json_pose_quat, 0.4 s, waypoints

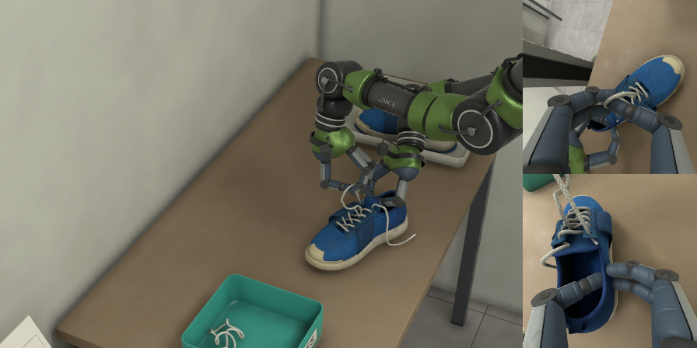R 484 16 55, 38 55 -74, 83 -56 1, 0, tips 0 -11 128, 12 4 128, -12 8 131. L 486 106 146, -57 17 -80, 81 25 -53, 0, tips 0 6 128, 12 0 130, -12 -6 130. Base. Camera 23 1438 1213, 37 -72 -59, -89 -45 -1
{"right": {"position": [0.484, 0.016, 0.055], "rotation": [0.165, -0.821, -0.441, -0.321], "gripper": 0.000, "thumb": [0.000, -0.011, 0.128], "index": [0.012, 0.004, 0.128], "middle": [-0.012, 0.008, 0.131]}, "left": {"position": [0.486, 0.106, 0.146], "rotation": [0.290, -0.602, -0.734, 0.120], "gripper": 0.000, "thumb": [0.000, 0.006, 0.128], "index": [0.012, 0.000, 0.130], "middle": [-0.012, -0.006, 0.130]}, "base": [0.000, 0.000, 0.000]}

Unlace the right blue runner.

{"right": {"position": [0.482, 0.015, 0.047], "rotation": [0.165, -0.823, -0.439, -0.319], "thumb": [0.000, 0.004, 0.118], "index": [0.012, -0.005, 0.124], "middle": [-0.012, -0.006, 0.122]}, "left": {"position": [0.462, 0.143, 0.188], "rotation": [0.293, -0.601, -0.734, 0.120], "thumb": [0.000, -0.003, 0.122], "index": [0.012, 0.008, 0.125], "middle": [-0.012, 0.001, 0.126]}}
